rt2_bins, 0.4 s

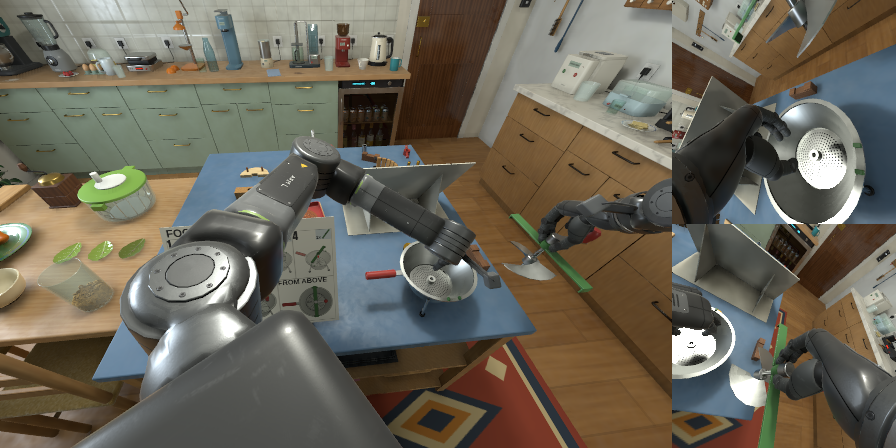R 617 53 1066, 0 0 -100, 69 73 0, 14, tips 16 33 124, 23 62 125, 6 62 125, -10 43 56, -22 42 51. L 508 203 926, 5 20 -98, -100 -3 -6, 36, tips 15 -21 125, 24 -72 125, 6 -72 125, -10 -40 66, -22 -39 59. Base. Head 52 45. Camera 29 65 1466, 44 56 -70, 79 -62 0

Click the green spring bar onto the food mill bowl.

0 128 128 128 128 128 128 255 128 128 128 128 128 128 128 128 128 128 128 128 128 128 128 130 153 148 128 128 69 159 128 128 128 128 128 128 128 128 128 128 128 128 128 128 128 128 128 128 128 128
